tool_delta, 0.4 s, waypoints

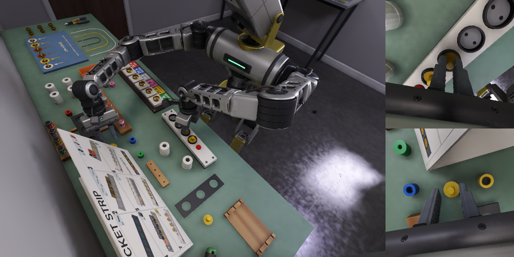R -264 642 421, 22 93 -30, -80 0 -59, 30. L 28 642 493, 0 100 0, 40 0 92, 12. Base. Camera 696, 7 79 61, 100 -9 0

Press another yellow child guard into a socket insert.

R500501501500500500500 L499500517500500500488 B500500500
